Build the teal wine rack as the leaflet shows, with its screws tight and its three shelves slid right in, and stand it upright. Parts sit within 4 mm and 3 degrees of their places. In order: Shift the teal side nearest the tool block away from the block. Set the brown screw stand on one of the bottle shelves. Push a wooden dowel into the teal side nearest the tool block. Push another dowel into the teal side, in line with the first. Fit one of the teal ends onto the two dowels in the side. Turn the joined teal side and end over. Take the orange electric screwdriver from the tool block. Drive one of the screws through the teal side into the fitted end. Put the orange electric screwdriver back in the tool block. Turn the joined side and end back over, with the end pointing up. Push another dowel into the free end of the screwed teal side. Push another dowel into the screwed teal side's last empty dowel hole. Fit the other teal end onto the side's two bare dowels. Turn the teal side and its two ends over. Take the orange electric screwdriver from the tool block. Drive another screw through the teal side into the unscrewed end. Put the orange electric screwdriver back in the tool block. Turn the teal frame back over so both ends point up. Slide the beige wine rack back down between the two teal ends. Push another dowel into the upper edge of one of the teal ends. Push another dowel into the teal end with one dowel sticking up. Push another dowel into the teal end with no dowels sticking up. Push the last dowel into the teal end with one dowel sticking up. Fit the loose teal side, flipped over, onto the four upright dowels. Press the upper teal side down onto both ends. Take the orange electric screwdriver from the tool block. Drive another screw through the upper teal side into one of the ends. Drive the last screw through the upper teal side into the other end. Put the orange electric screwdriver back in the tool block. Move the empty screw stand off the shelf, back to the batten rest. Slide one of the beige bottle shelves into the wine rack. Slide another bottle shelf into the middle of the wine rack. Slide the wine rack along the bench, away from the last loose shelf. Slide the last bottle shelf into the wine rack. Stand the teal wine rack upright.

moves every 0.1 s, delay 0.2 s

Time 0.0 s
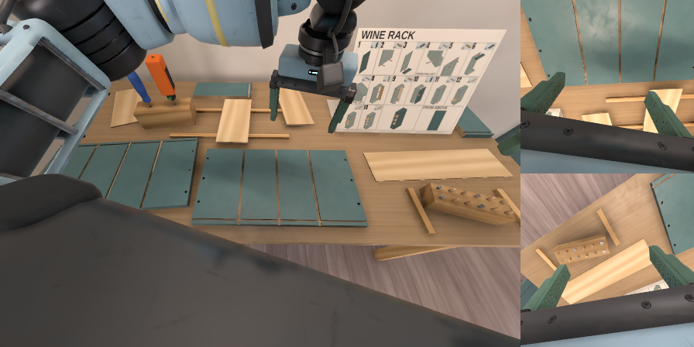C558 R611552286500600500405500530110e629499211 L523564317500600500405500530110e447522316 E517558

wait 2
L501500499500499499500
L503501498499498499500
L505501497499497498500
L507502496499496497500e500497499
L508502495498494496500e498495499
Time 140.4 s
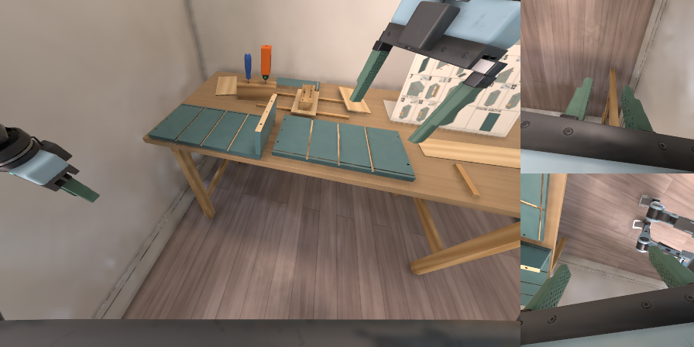C550 R549538307483598494535500406108e613528278 L405583300504600508406501534040e359554237 E500550

R500499499500500500500
hold
hold
hold
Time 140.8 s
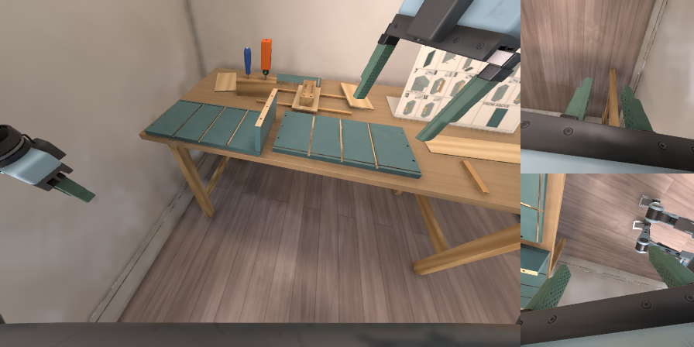C550 R549535305484598494535500406108e613525277 L405580299504600508406501534040e360554237 E500550

L500501501501500500500
L501502504502499500500
L504503509503497501500
L507505515505495502500
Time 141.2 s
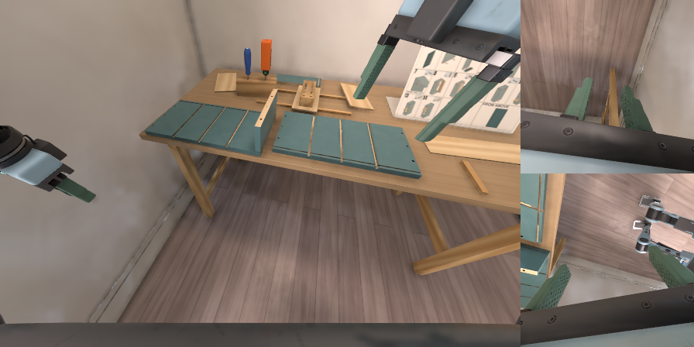C550 R549536305484598494535500406108e613525277 L405581299503599510406500533040e360554237 E500550

L510507521507493502500e506507513
L513507527509492502500e508505517
L516506532511491503500e510506521
L521505536514491503500e513506525
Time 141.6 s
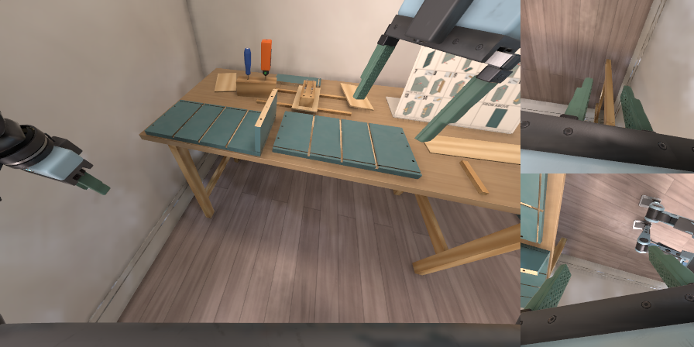C550 R549536305484598494535500406108e613525277 L409584308499598519403495524040e362557243 E500550

L526503540517490502500e515505527
L531498543519491501500e518503530
L537493544522492501500e521501532
L542488544524493500500e523498533
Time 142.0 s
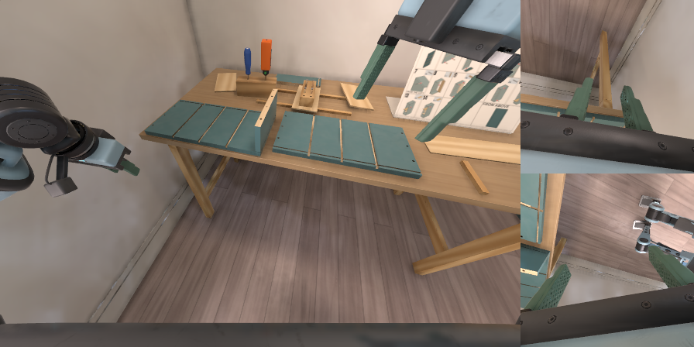C550 R549535305484598494535500406108e613525277 L420584325492591541401488508040e369559255 E500550

L548482542526495499500e525494533
L552476538527498498500e526491532
L557471533528501497500e526488530
L560469527528504496500e527487528
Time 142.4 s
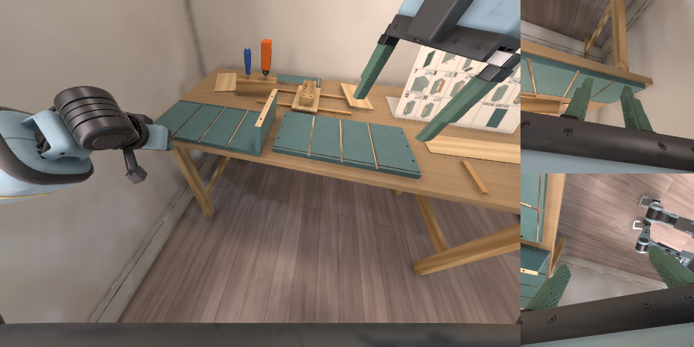C550 R549536305484598494535500406108e613525277 L440577343489571570401489496040e380557269 E500550

L561466520528506495500e528484526
L561466512526508495500e527483523
L560467505524510495500e526482520
L556471500522512495500e524482516
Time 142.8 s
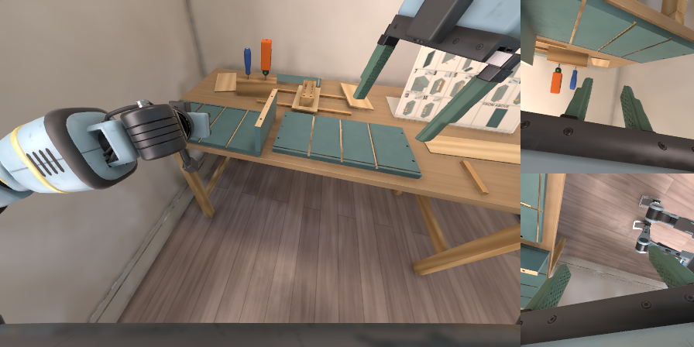C550 R549535305484598494535500406108e613525277 L466563351499538592400496500040e392550281 E500550

L551475496519512496500e521484513
L544479493515511497500e519485511
L537483491512510498500e515487508
L528488492510509499500e511490505
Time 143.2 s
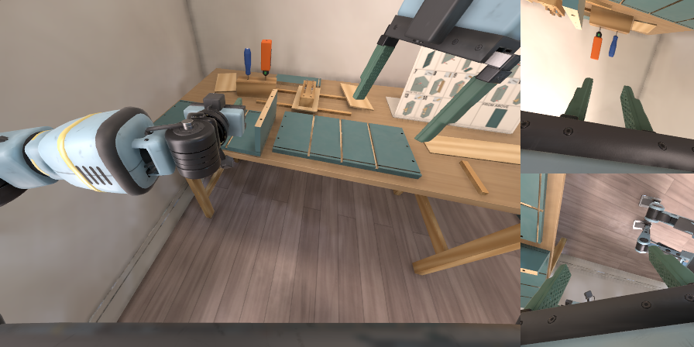C550 R549536305484598494535500406108e613525277 L488552350516511598401501516040e402543287 E500550

L519492494507506499500e509492504
L511497496503504499500e505496502
L505498498
hold
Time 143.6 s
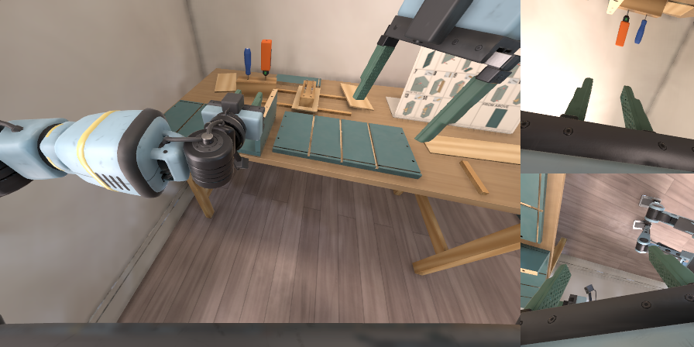C550 R549536305484598494535500406108e613525277 L497548347526500597403500526040e406539289 E500550

hold
hold
L499507501
L499516501500500500503
L499531500e502518500
